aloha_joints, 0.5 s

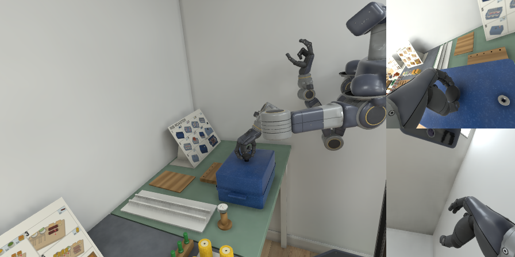R joints 3 18 -16 132 20 27 -14, 337 -154 631, 66 13 74, -70 -26 67, 67, tips 15 6 124, 23 88 126, 6 88 125, -10 40 66, -22 39 60. L joints 32 90 -98 102 53 -92 106, 510 151 181, 0 0 -100, -83 -55 0, 40, tips 15 -19 125, 24 -74 126, 7 -74 126, -10 -40 66, -21 -39 59. Torso joints 687. Base. Camera 186 1110 694, 50 -80 -33, -86 -49 -13
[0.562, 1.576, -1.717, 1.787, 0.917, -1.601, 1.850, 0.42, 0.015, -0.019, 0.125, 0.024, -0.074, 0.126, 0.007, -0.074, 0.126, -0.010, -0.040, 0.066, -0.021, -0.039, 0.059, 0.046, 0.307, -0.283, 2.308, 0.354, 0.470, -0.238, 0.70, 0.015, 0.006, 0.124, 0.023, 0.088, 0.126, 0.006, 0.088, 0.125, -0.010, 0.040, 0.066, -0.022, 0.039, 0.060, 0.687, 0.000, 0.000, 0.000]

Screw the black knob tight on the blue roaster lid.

[0.858, 1.634, -1.754, 1.873, 1.031, -0.969, 1.019, 0.21, 0.017, -0.049, 0.116, 0.023, -0.058, 0.122, 0.005, -0.058, 0.120, -0.010, -0.040, 0.063, -0.020, -0.040, 0.057, 0.040, 0.319, -0.275, 2.309, 0.366, 0.458, -0.248, 0.70, 0.015, 0.006, 0.124, 0.023, 0.087, 0.126, 0.006, 0.088, 0.125, -0.010, 0.041, 0.066, -0.021, 0.039, 0.060, 0.684, 0.000, 0.000, 0.000]
